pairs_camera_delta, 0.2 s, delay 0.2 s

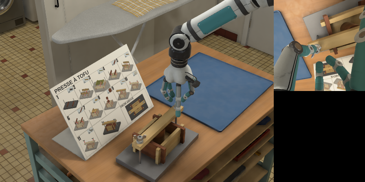R 149 24 1496, 1 81 59, -94 -20 29, 30, tips 0 -23 146, 111 -36 131, 13 18 146, -14 19 147, -113 -37 129. Base. Camera 1086, -1 -81 -59

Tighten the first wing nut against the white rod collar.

position x=+3 y=+2 z=+6 rotation rx=+0.0 ry=-2.4 rz=-1.8 grip=+1 thumb thumb_x=+0 thumb_y=+0 thumb_z=+0 index index_x=+3 index_y=-1 index_z=-3 middle middle_x=+0 middle_y=+0 middle_z=+0 ring ring_x=+0 ring_y=+0 ring_z=+0 little little_x=+0 little_y=+0 little_z=+0 | base forward=+0 left=+0 turn_left=+0.0
